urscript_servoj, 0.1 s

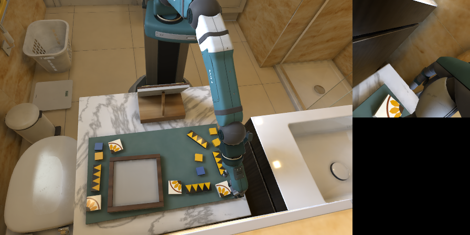R joints -18 64 58 20 -2, 777 245 84, 2 -2 -100, 94 34 1, 38, tips 15 11 124, 16 83 125, 6 43 74. Torso joints 570. Base. Camera 936 -12 822, -49 7 -87, -1 100 9
servoj([-0.3115, 1.1219, 1.0081, 0.3531, -0.0435])
rq_move(154)
set_thumb([0.015, 0.011, 0.124])
set_index([0.016, 0.083, 0.125])
set_middle([0.006, 0.043, 0.074])
set_torso([0.570])
set_base([0.000, 0.000, 0.0000])

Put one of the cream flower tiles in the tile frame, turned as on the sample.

servoj([-0.3088, 1.1530, 0.9955, 0.3356, -0.0456])
set_thumb([0.015, 0.010, 0.124])
set_index([0.016, 0.084, 0.125])
set_middle([0.006, 0.044, 0.074])
set_base([0.000, 0.000, 0.0001])
